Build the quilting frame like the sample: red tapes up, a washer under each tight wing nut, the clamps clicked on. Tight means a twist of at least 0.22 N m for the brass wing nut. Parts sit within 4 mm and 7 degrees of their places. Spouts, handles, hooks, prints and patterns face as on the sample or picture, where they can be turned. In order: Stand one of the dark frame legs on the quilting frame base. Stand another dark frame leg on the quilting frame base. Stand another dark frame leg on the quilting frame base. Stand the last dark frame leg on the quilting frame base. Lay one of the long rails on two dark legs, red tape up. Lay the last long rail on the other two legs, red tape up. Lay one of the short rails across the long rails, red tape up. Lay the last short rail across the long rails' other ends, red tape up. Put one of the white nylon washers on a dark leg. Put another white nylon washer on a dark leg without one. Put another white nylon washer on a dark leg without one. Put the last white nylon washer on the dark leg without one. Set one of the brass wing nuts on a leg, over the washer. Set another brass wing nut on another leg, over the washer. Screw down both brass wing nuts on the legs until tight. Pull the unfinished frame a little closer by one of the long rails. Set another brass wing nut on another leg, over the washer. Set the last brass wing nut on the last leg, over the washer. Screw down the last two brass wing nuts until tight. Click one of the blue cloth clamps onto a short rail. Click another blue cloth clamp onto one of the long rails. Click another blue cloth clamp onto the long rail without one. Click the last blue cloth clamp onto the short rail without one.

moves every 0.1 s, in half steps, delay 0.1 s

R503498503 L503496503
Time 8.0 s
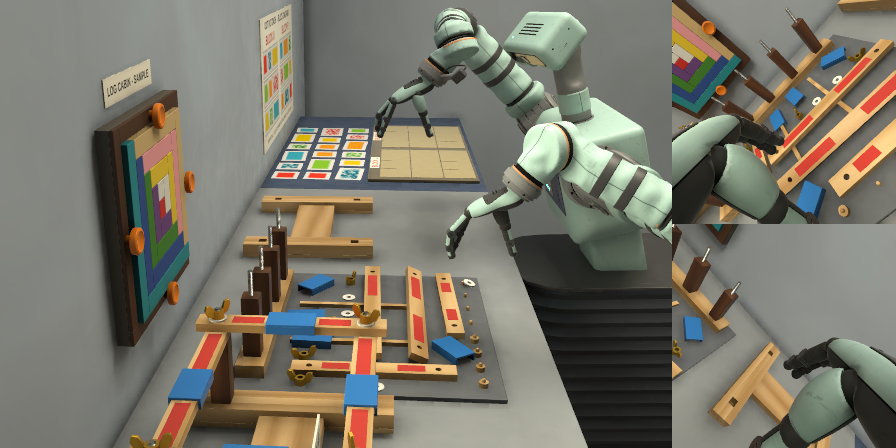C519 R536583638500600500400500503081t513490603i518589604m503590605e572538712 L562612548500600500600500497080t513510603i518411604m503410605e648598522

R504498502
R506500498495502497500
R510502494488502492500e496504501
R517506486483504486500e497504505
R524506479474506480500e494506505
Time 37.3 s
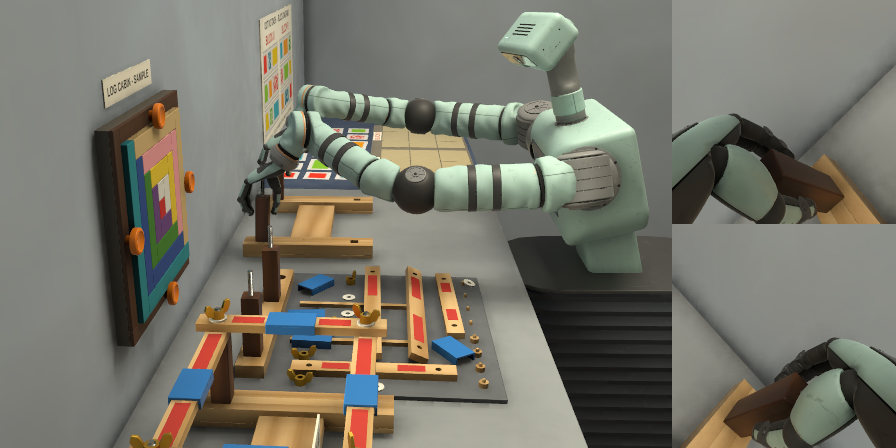C519 R464627721501600500400501501039t512513604i517565605m503565606e557596745 L461627647501600498600499496038t512487605i518436605m504436605e541601600

R504468499 L504478499
R503440495 L503458497
R509424477 L505442496
R513422454500502500500 L506434489
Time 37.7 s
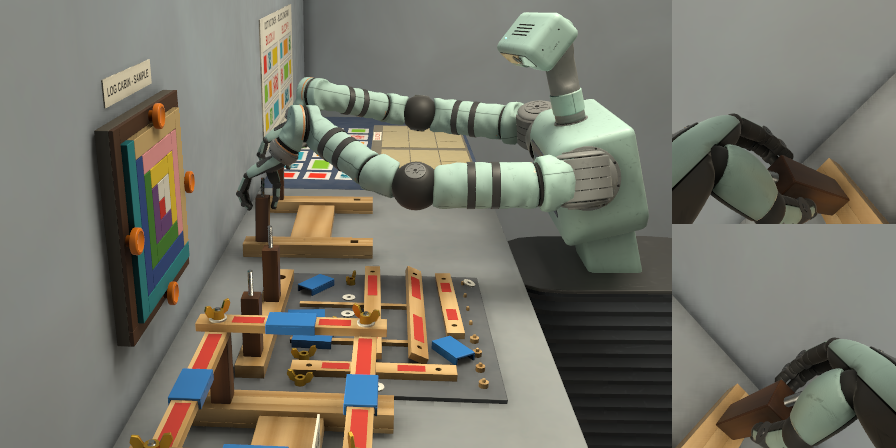C519 R464618720501600500400501501040t513513604i517565605m503565606e556590743 L461621647501600498600499496039t512487605i518435605m504436605e541597602

R519438428 L508436469501502502500
R522458407501502502500e488474462 L508448445e497480460
R523470395500502503500 L509460431500502500500
R523474395498502501500 L508464427500502500500
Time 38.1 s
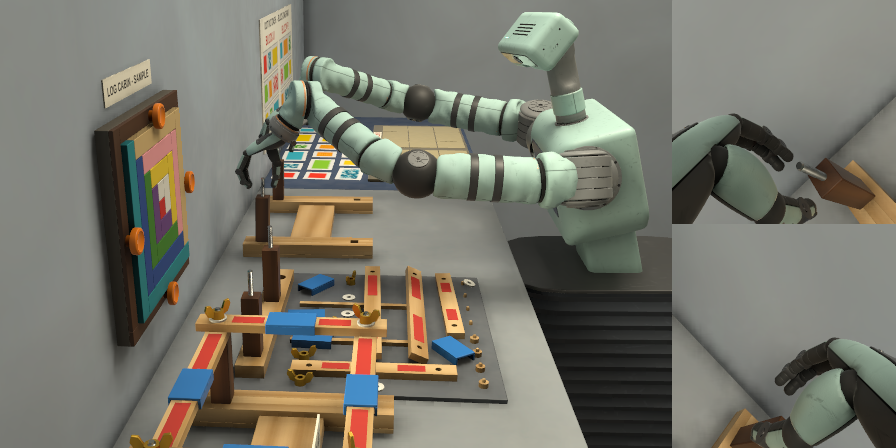C519 R468607703500600501400500503040t513513604i517565605m503565606e554584736 L462608639500600499600500495039t512487605i518435605m504436605e540592594

R524476397500502500500 L508468424501502502500
R524476400500502500500 L509472426
R524476397498502501500 L509474428502502499500
R524476400498502501500 L509474431
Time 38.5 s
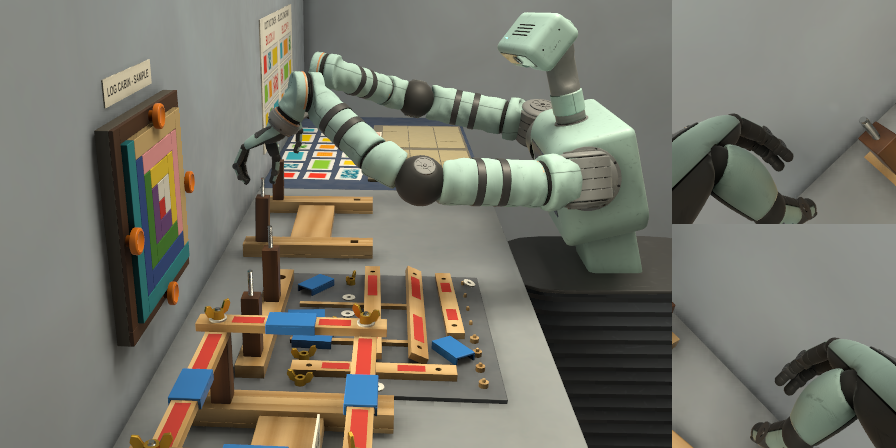C519 R473602680500600500400500505040t513513604i517565605m503565606e551580723 L463602622499600500600501494039t512487605i518435605m504435605e542592582

R522478407500502500500 L507476438500502500500
R522480415500502500500 L507480447
R519484433 L507482459
R515488453 L506486471500502500500
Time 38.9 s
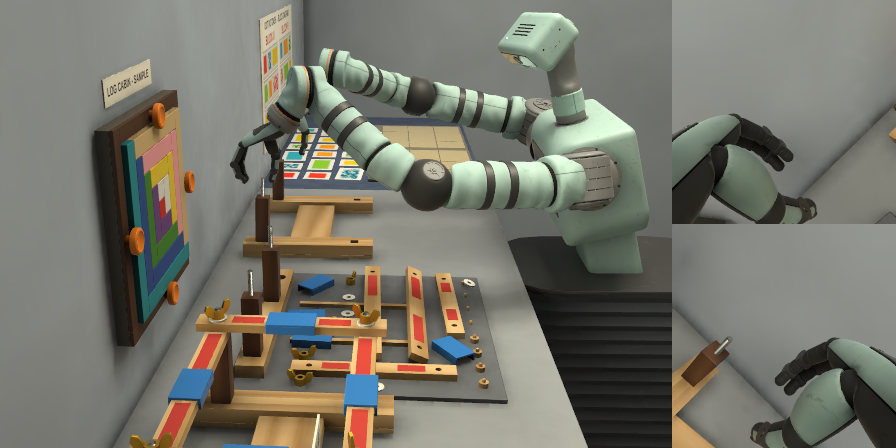C519 R477598660500600500400500506040t513513604i517565605m503565606e551576708 L464598609500600500600500492039t512487605i518435605m504435605e543591574

R509492477498502501500 L504490486
R506496495
hold
hold
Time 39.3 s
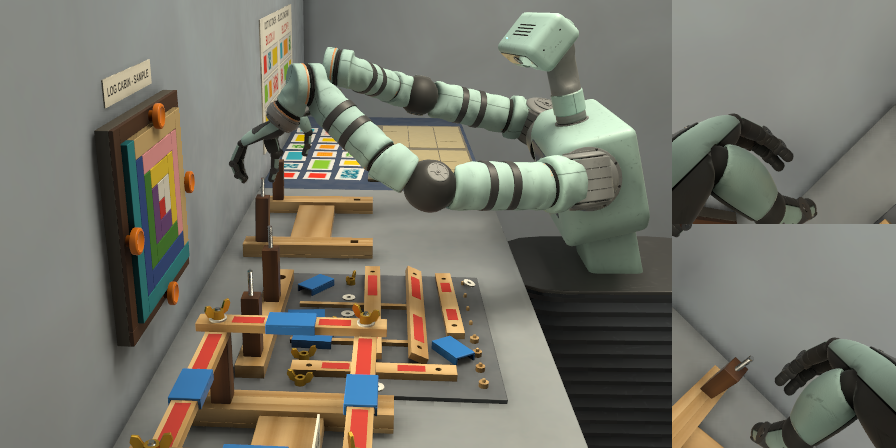C519 R478597654499600500400499507040t513513604i517565605m503565606e551575705 L464596606500600500600500491039t512487605i518435605m504435605e544591573

hold
hold
R504498505
R502498506 L504498505
hold
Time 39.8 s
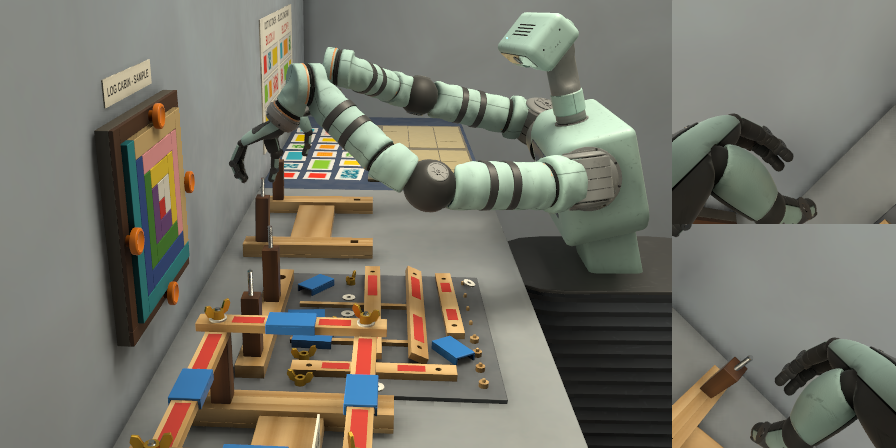C519 R478597655499600500400499507040t513513604i517565605m503565606e551575706 L464596606500600500600500491039t512487605i518435605m504435605e544591573

hold
hold
B500502500
B499510500
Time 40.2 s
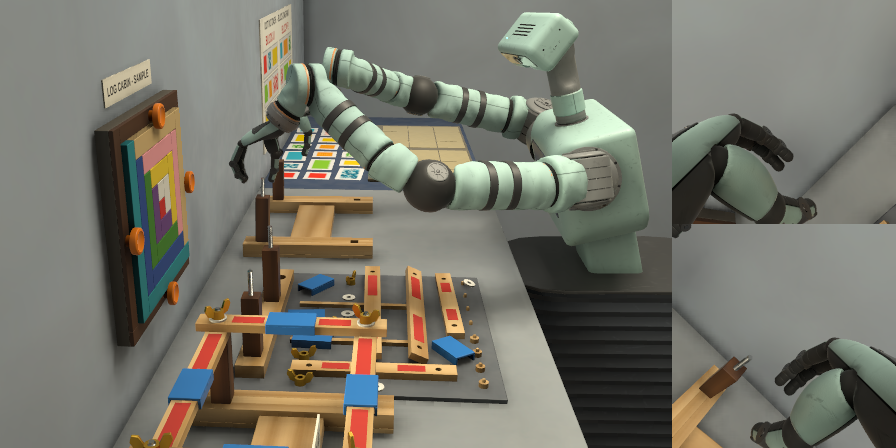C519 R478597655499600500400499507040t513513604i517565605m503565606e551575705 L464597606500600500600500491039t512487605i518435605m504435605e544591573

B497521500
B496531500
B495540500
B494549500
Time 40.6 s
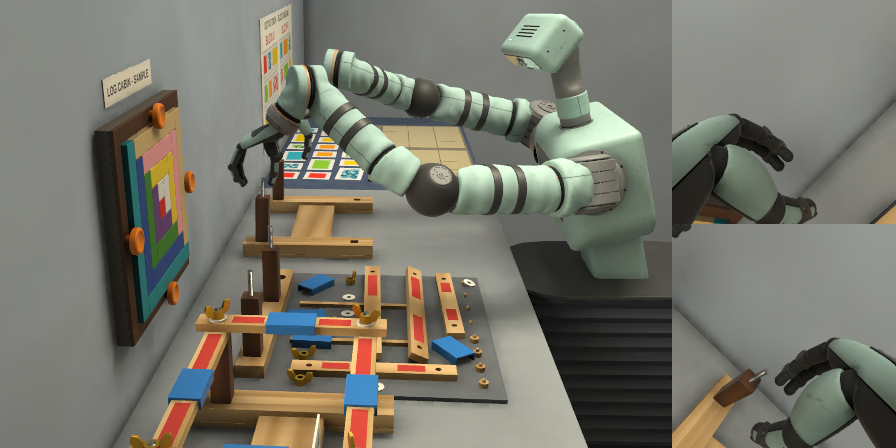C519 R479597642499600500400499507040t513513604i517565605m503565606e552575692 L465596593500600500600500491039t512487605i518435605m504435605e544591560

B493555499
B493560499
B492563500
B492564500
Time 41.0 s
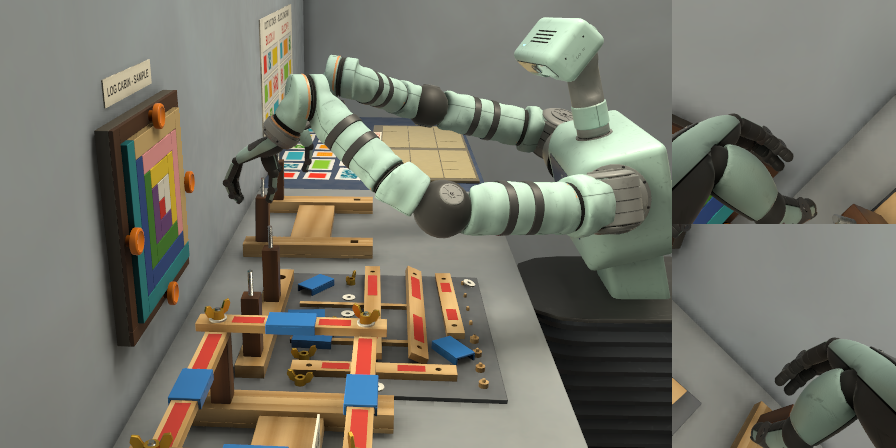C519 R480597616499600500400499507040t513513604i517565605m503565606e553575666 L466597567500600500600500491039t512487605i518435605m504435605e546591534

B492563500
B492561500
B493557500
B494551500
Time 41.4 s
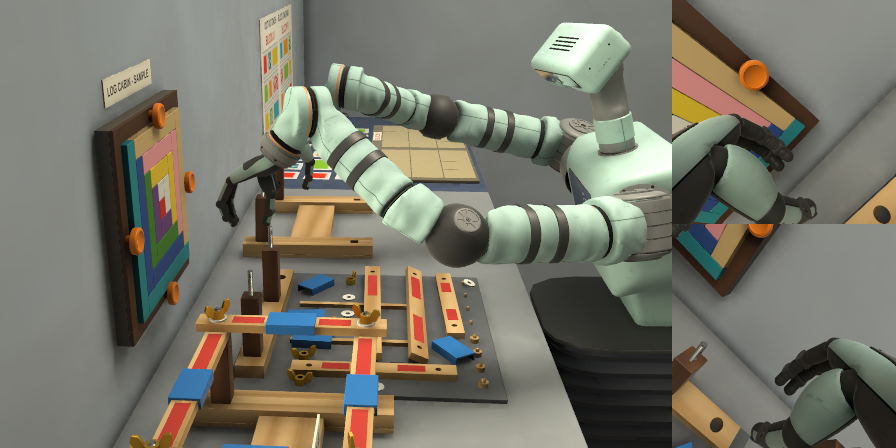C519 R481597587499600500400499507040t513513604i517565605m503565606e555575639 L468597539500600501600500491039t512487605i518435605m504435605e547591506

B495543500
B496534500
B497524500
B498514500
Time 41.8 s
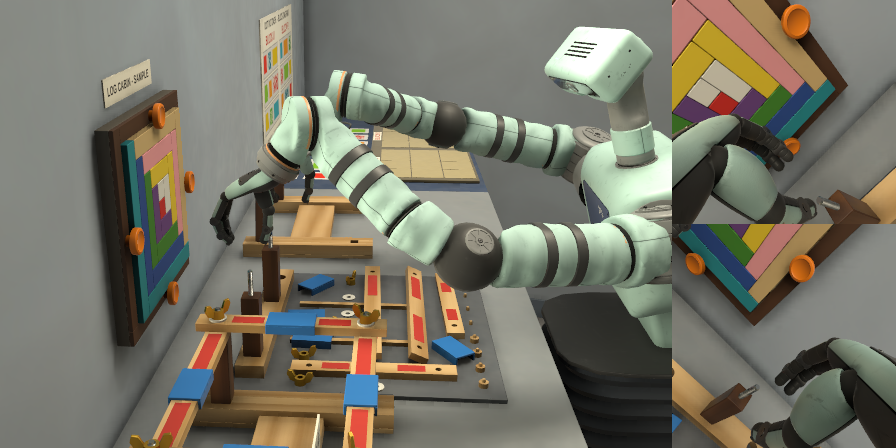C519 R482597571499600500400499507040t513513604i517565605m503565606e555575623 L469597523500600501600500491039t512487605i518435605m504435605e547591491

hold
hold
hold
hold
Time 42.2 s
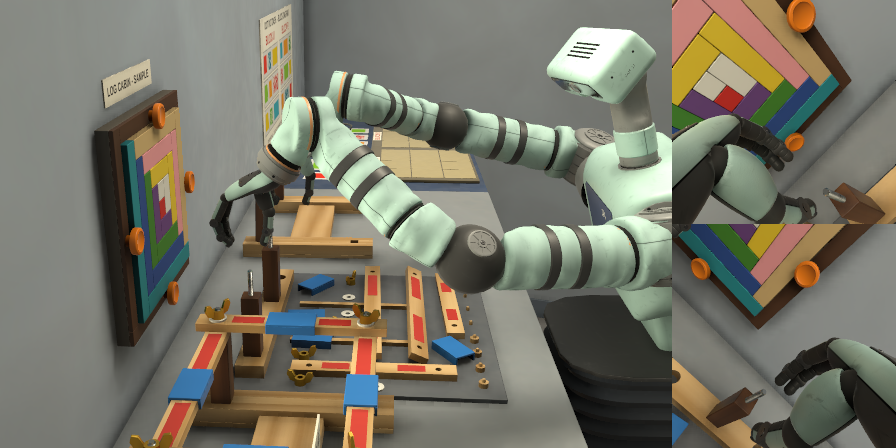C519 R482597572499600500400499507040t513513604i517565605m503565606e555575622 L469596523500600500600500491039t512487605i518435605m504435605e548591489

hold
L506496498
hold
hold
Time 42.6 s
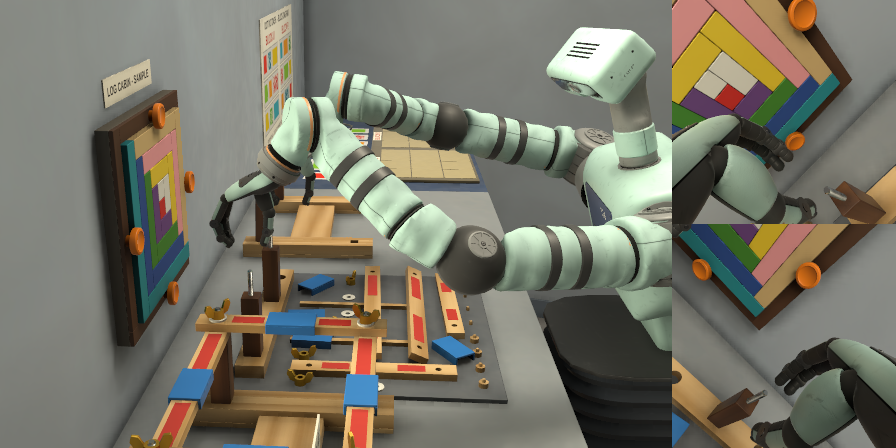C519 R482597571499600500400499507040t513513604i517565605m503565606e555575621 L469597522500600500600500491039t512487605i518435605m504435605e548591489

R485516507t500499500i500502500m500501500 L505520506t500501500i500498500m499498500
R467538510500502500500 L505544509500498500500
R462554512 L502560506500496500500
R465562512500502500500 L504562505
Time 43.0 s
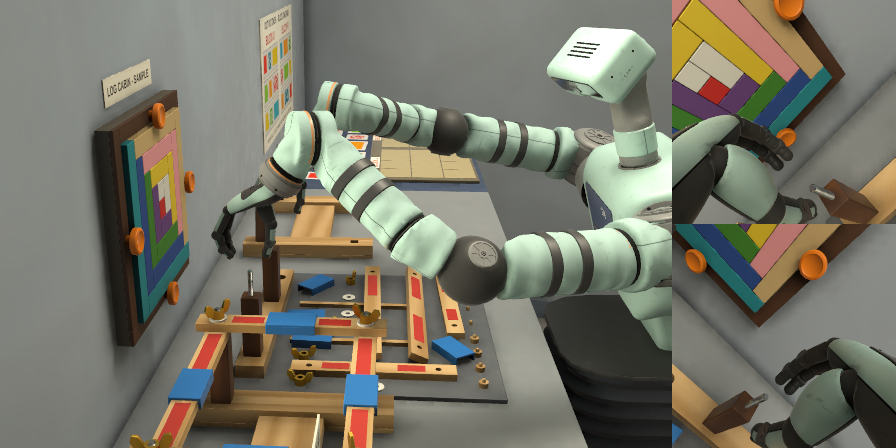C519 R476605572500600500400500508041t513512604i517567605m503566606e555579618 L469605523499600500600501493041t512487605i518434605m503434605e548597487

R481556509 L505552503499498498500
R498544504 L505538503
R505522503 L505518503
R505504503
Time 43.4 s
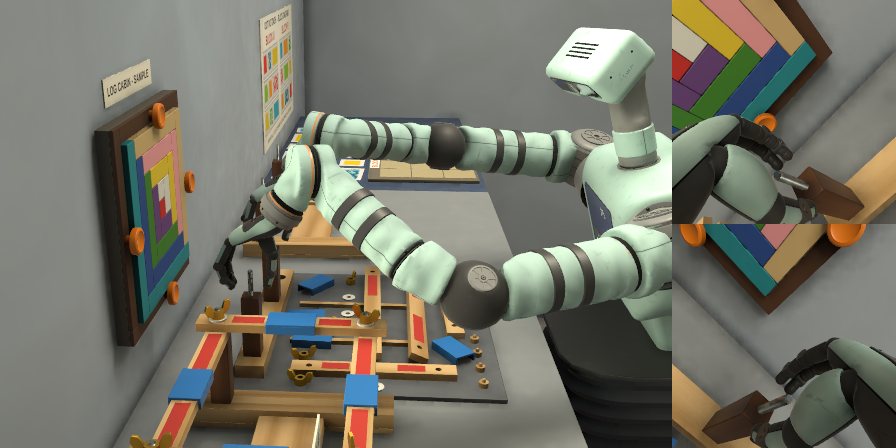C519 R472615573500600500400500509042t513512604i517567605m503566606e554585617 L469615524500600500600500494041t512487605i518433605m503434605e549602485

hold
hold
hold
L503496503e502482493
